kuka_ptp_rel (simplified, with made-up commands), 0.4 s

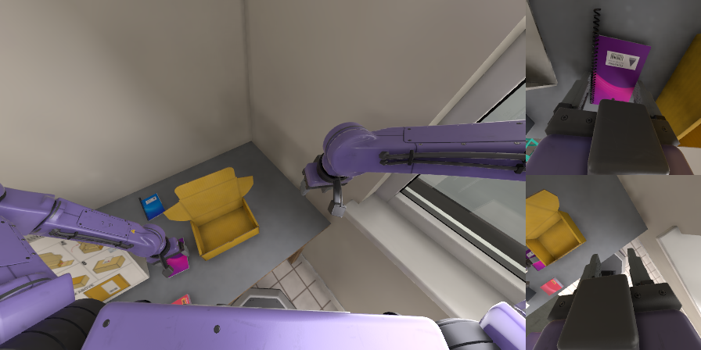R joints 152 40 46 131 -48 -69 81, 408 -130 342, 26 5 -97, 17 -99 0, 50. L joints 124 52 -5 127 -117 -30 115, 283 352 17, 0 0 -100, 47 -88 0, 78. Torso joints 825. Base. Camera 126 2 754, 62 2 -79, 4 -100 0

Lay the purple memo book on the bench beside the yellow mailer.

R: PTP_REL {A1 0.01, A2 0.16, A3 -0.09, A4 0.03, A5 -0.06, A6 -0.02, A7 -0.10}
L: PTP_REL {A1 -0.35, A2 0.12, A3 0.37, A4 -0.07, A5 -0.04, A6 -0.30, A7 0.22}
L: GRIP(93.0)
